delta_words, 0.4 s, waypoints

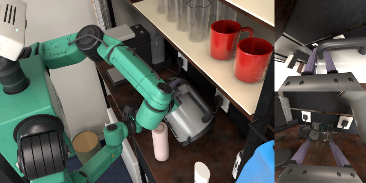R -13 812 745, 74 21 64, 65 1 -76, 68. L 79 582 642, 44 35 83, 58 60 -56, 24. Camera 864, -8 68 73, 99 12 0

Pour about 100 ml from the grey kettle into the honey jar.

R left 1 away 2 tipaway 0 close 10 L left 14 up 5 away 15 tipnear 4 tipright 5 close 23
